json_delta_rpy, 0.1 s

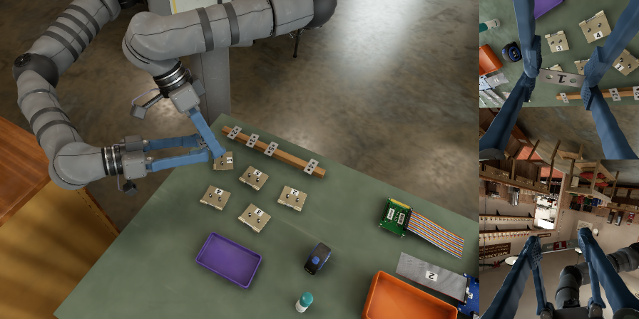R 575 4 257, -29 94 -18, -87 -34 -35, 54. L 562 36 260, 22 38 -90, -87 -34 -35, 66. Camera 1015 89 826, -58 1 -81, 3 100 0

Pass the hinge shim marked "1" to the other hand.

{"right": {"position": {"x": 0.9, "y": -4.0, "z": -0.1}, "grip": 0.39}, "left": {"position": {"x": -1.8, "y": 2.8, "z": 2.0}}}
